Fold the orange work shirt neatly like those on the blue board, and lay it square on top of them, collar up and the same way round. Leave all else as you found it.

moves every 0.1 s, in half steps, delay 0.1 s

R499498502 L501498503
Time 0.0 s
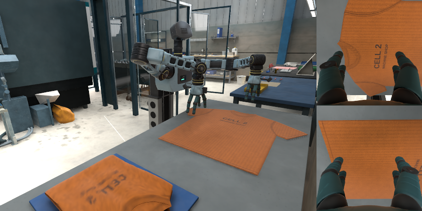C518 R553587498500600500563500577112t519434631i519566631m481566631r481434631e479512490 L646581532500600500437500423112t519566631i519434631m481434631r481566631e638540607

Re505490503
Re510474511
Re512464515 L498500503
R490494493500506500500
R478488479500514500500
R465482465500522500500
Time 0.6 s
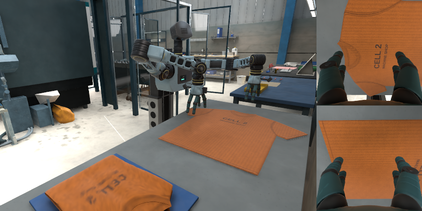C518 R553587497500600500564500577112t519434631i519566631m481566631r481434631e480508492 L646581532500600500437500423112t519566631i519434631m481434631r481566631e638540607

R456478454500528500500
R448474447499532502500 L499498502
R445470442499536502500
R439468436499540502500
R435466431499542502500
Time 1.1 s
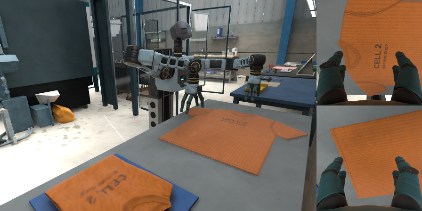C518 R544582488501600501577499564112t519434631i519566631m481566631r481434631e468516494 L646581532500600500437500423112t519566631i519434631m481434631r481566631e638540607

R429464425498546503500
R426462423498548503500
R421460420498550503500
R419458419499550502500
R417458415499552502500
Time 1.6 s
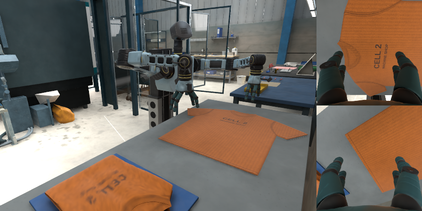C518 R531575473501600501593499537112t519434631i519566631m481566631r481434631e459518500 L646581532500600500437500423112t519566631i519434631m481434631r481566631e638540607

R418458413499552502500
R420458414498552503500e499478516
R420458417498552503500e505482508
R424458419498550503500e508484503
R426460423499548502500e510490495
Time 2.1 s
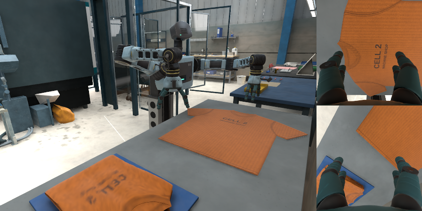C518 R515567455501600501600499502112t519434631i519566631m481566631r481434631e456514505 L646581532500600500437500423112t519566631i519434631m481434631r481566631e638540607

R431464426499546502500e516484494
R435466431499542502500e521484490
R441466437498540503500
R445468442496536502500
R452472449496532502500
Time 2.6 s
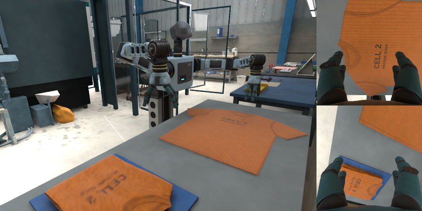C518 R501560440501600501596500471112t519434631i519566631m481566631r481434631e459511504 L646581532500600500437500423112t519566631i519434631m481434631r481566631e638540607

R457476455497528501500
R469482468499520502500
hold
hold
hold
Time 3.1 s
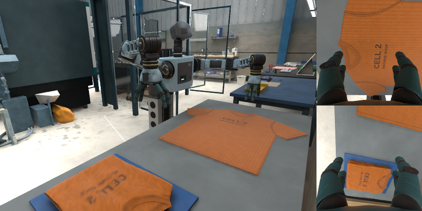C518 R494556431500600501589500455112t519434631i519566631m481566631r481434631e463511501 L646581532500600500437500423112t519566631i519434631m481434631r481566631e638540607

hold
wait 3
R498498506
R498496506
hold
hold
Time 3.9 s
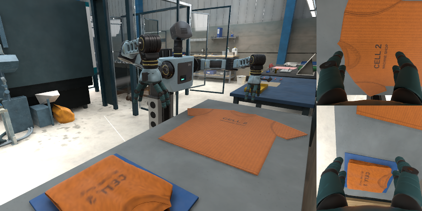C518 R493556431500600500589501454112t519434631i519566631m481566631r481434631e463511501 L646581532500600500437500423112t519566631i519434631m481434631r481566631e638540607

R499498504
hold
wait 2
R502498504 L502498504 B499499500
R506498506 L506498506 B499498500
R509498508 L507498507 B498496500
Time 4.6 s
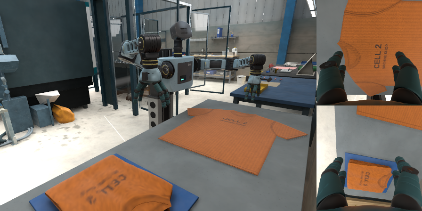C518 R493556431500600500589501454112t519434631i519566631m481566631r481434631e462511501 L646581532500600500437500423112t519566631i519434631m481434631r481566631e637540607

R513498509 L512500508 B497495500
R515498510 L515500510 B496493500
R518498512 L518498512 B496492500
R522498514 L523498513 B495491500
R526498515 L526498512 B494490500
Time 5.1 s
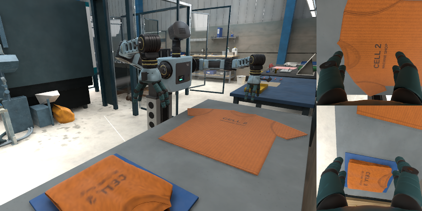C518 R493556431500600500589501454112t519434631i519566631m481566631r481434631e459511499 L645581532500600500437500423112t519566631i519434631m481434631r481566631e635540607

R528498516 L529500514 B494489500
R531498515 L531500515 B494489500
R532500516 L534500517 B493488500
R537498517e511490498 L538500518 B492487500
R537498520e513488499 L537498520 B492486500
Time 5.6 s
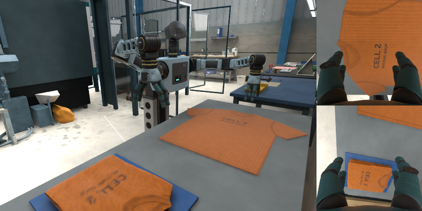C518 R493556431499600500589501454112t519434631i519566631m481566631r481434631e454510497 L645581532500600500437500423112t519566631i519434631m481434631r481566631e629540606

R537498520 L537498520 B492485500
R540498519 L540500519 B492485500
R540498519 L540500519 B492485500
R542498520 L540500519 B492485500
R541498522 L542498520 B492485500
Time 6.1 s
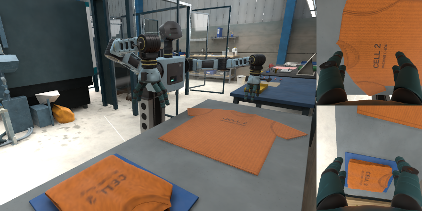C518 R492556431499600500589501454112t519434631i519566631m481566631r481434631e448508493 L645581532500600500436500423112t519566631i519434631m481434631r481566631e622539604

R540498519 L540498519 B492486500
R538498518 L540498519 B492486500
R538498518 L538498518 B492486500
R536498519 L536498519 B492487500
R534500517 L532498516 B493488499
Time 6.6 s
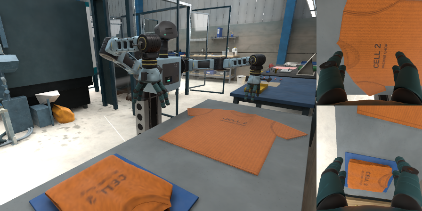C518 R492556431499600500589501454112t519434631i519566631m481566631r481434631e443506489 L645581532500600500437500423112t519566631i519434631m481434631r481566631e613539601

R533498519 L532500516 B494489499
R531498515 L531500515 B494489500
R529498514 L527500513 B494490500
R523498513 L523498513 B495491500
R520498513 L518498512 B496493500
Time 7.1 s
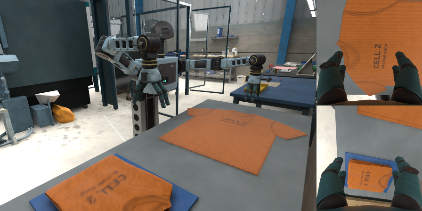C518 R493556431499600500589501454112t519434631i519566631m481566631r481434631e439505486 L645581532500600500437500423112t519566631i519434631m481434631r481566631e606538597

R517498511 L518500512 B497494500
R515498510 L515500510 B498496500
R510498507 L510500507 B498497500
R506498506 L506500506
hold
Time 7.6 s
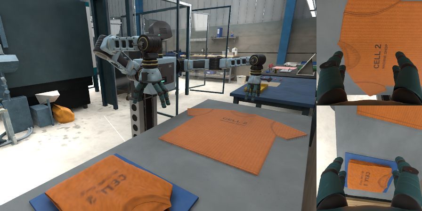C518 R493556431499600500589501454112t519434631i519566631m481566631r481434631e438504485 L646581532500600500436500423112t519566631i519434631m481434631r481566631e603537595

R501498506
hold
hold
hold
hold
hold
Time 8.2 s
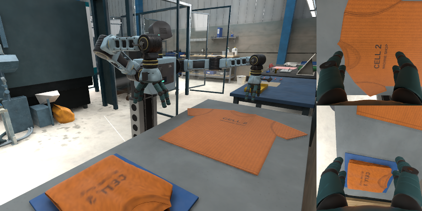C518 R493556431500600500589501454112t519434631i519566631m481566631r481434631e438504484 L646581532500600500436500423112t519566631i519434631m481434631r481566631e603537595

L499500504
R499500504e502492497 Le499496497
Re501486496 Le500490500
Re500478493 L498500503e502484501
Re498474492 Le502482501
Re498470492 Le502478501
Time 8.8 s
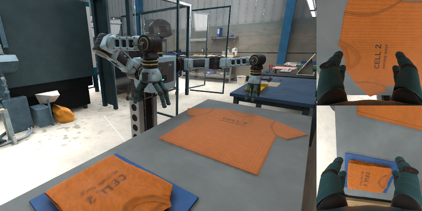C518 R493556432500600500589501454112t519434631i519566631m481566631r481434631e437502484 L646581532500600501436500423112t519566631i519434631m481434631r481566631e603536595

Re498468489 Le500476500
Re498464489 L499502504e500472500
Re498462489 Le498470499
Re500460488 Le498470499
Re500462488 Le497470498
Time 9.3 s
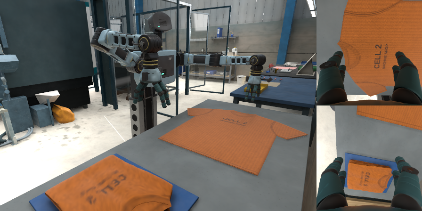C518 R493556432499600501589501454112t519434631i519566631m481566631r481434631e436495483 L646582532500600501436500423112t519566631i519434631m481434631r481566631e603531596

Re502462489 L498498503e496472495
Re502466489 Le496472495
Re504468491 Le494476494
Re504474491 Le494478494
R499496502e504478493 Le494482494
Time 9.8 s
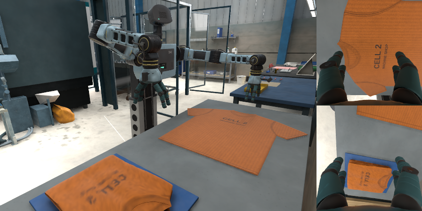C518 R493556432500600501589501454112t519434631i519566631m481566631r481434631e436488481 L646581532500600501436500423112t519566631i519434631m481434631r481566631e603525596

Re503484495 L499498504
R498496503
hold
R499496504
hold
hold
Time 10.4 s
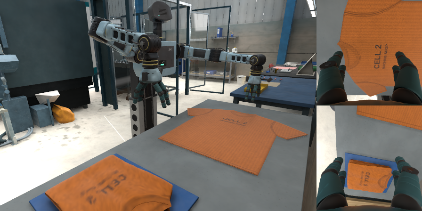C518 R493556431500600500589501454112t519434631i519566631m481566631r481434631e436485480 L646581532500600500436500423112t519566631i519434631m481434631r481566631e603522595

R499498504t500501500i500499500m500499500r500501500 L497498505t500499500i500501500m500501500r500499500
R503504509 L495500511500494500500
R507512514500502500500 L490504520500486500500
R513518520t500506502i500491503m500491503r500509503 L486508529500480500500t500494502i500509503m500509503r500491503
R515522524500504500500t500503500i500497500m500497500r500503500 L483510534500474500500t500497500i500503500m500503500r500497500
R517524528t500509502i500486503m500486503r500514503 L480510537500472500500t500491503i500514504m500514504r500486504
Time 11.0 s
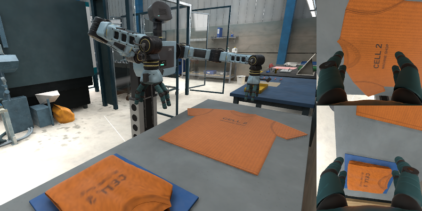C518 R494558433500600501589501453111t519436632i519563632m481563632r481437632e436485480 L645582534500600501441501419111t519564632i519436632m481436632r481564632e604523599

R519528529500504500500t500501499i500500499m500500499r500500499 L479512539499468502500t500499499i500500499m500500499r500500499
R521532530498504499500t500507501i500488502m500488502r500512502 L477514542499466502500t500493501i500512502m500512502r500488502
R522534531498506499500t500499499i500503498m500503498r500497498 L477516547499464502500t500501498i500497497m500497497r500503497
R523538534t500507501i500490501m500490501r500510501 L475516548500462500500t500496501i500506501m500506501r500494501
R526540536501506498500t500500499i500503498m500503498r500497498 L474518550500460500500t500486501i500521501m500521501r500479501
